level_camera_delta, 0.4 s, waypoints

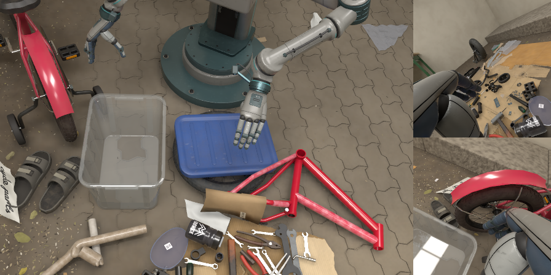R -246 974 965, 31 90 -32, -95 31 -4, 93, tips 15 -10 122, 21 103 119, 4 105 123, -13 105 119, -28 101 98. L 193 981 692, -15 95 -28, 19 30 93, 93, tips 15 10 122, 21 -103 119, 4 -105 123, -13 -106 119, -28 -102 98. Camera 1408, 8 82 56, 100 -9 0

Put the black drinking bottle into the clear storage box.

R500500500500500500500 L427527371491513484500
